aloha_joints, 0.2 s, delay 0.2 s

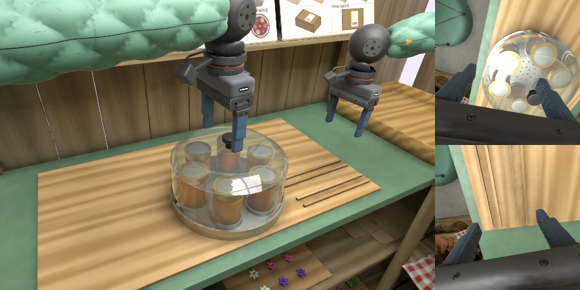R joints 145 50 -140 118 -61 72 134, 653 -291 190, -1 4 -100, 100 9 0, 83. L joints 123 41 -100 118 117 -90 169, 613 101 280, 0 0 -100, 100 9 0, 90. Torso joints 497. Base. Camera 191 332 559, 74 -39 -54, -45 -89 3
[2.152, 0.723, -1.744, 2.054, 2.044, -1.565, 2.951, 0.82, 2.526, 0.877, -2.443, 2.065, -1.067, 1.257, 2.332, 0.75, 0.497, 0.000, 0.000, 0.000]

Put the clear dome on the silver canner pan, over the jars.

done
